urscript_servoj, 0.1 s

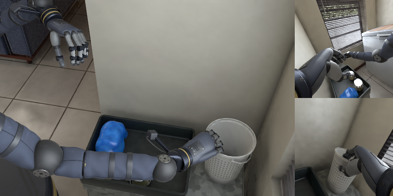R joints 30 13 31 52 72 -37 -66, 706 -433 585, 63 22 -74, 78 -17 61, 13, tips 18 33 124, 22 66 125, 7 56 124, -13 58 122, -27 65 109. L joints 42 21 -45 114 76 -56 3, 416 -101 818, -21 -59 -78, -42 78 -47, 42, tips 15 -18 124, 21 -75 125, 4 -75 125, -12 -75 121, -28 -78 109. Torso joints 485. Camera 196 -860 1408, 39 60 -70, 84 -55 0
servoj([0.5178, 0.2328, 0.5352, 0.9018, 1.2557, -0.6462, -1.1606]) # right
rq_move(222) # right
set_thumb([0.018, 0.033, 0.124]) # right
set_index([0.022, 0.066, 0.125]) # right
set_middle([0.007, 0.056, 0.124]) # right
set_ring([-0.013, 0.058, 0.122]) # right
set_little([-0.027, 0.065, 0.109]) # right
servoj([0.7257, 0.3624, -0.7886, 1.9823, 1.3337, -0.9857, 0.0529]) # left
rq_move(143) # left
set_thumb([0.015, -0.018, 0.124]) # left
set_index([0.021, -0.075, 0.125]) # left
set_middle([0.004, -0.075, 0.125]) # left
set_ring([-0.012, -0.075, 0.121]) # left
set_little([-0.028, -0.078, 0.109]) # left
set_torso([0.485])

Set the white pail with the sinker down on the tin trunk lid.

servoj([0.5184, 0.2325, 0.5359, 0.9018, 1.2570, -0.6461, -1.1618]) # right
rq_move(132) # right
set_thumb([0.015, 0.016, 0.125]) # right
set_index([0.022, 0.080, 0.125]) # right
set_middle([0.006, 0.074, 0.126]) # right
set_ring([-0.013, 0.077, 0.122]) # right
set_little([-0.028, 0.079, 0.109]) # right
set_thumb([0.015, -0.019, 0.124]) # left
set_index([0.021, -0.076, 0.125]) # left
set_little([-0.028, -0.077, 0.109]) # left
